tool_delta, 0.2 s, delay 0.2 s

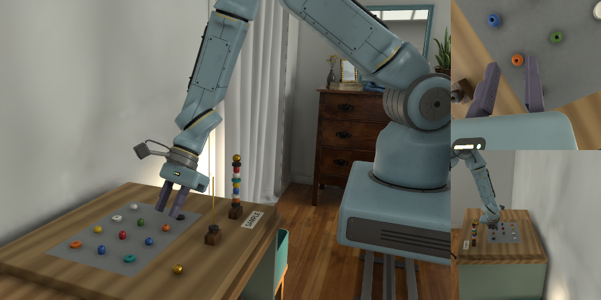R -125 313 710, -36 84 -40, -74 0 67, 32. Base. Camera 1144, 0 26 96, 100 -1 0

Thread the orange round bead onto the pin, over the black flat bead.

R498498506500500500500 B500500500
